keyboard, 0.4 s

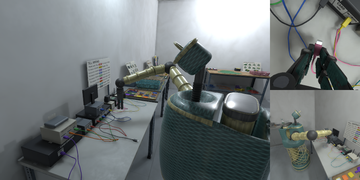R -123 564 1208, 1 100 1, -6 -1 100, 16. Base. Camera 1474, 1 31 95, 100 -2 0

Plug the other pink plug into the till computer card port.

> a69 f37 w7 e17 x15
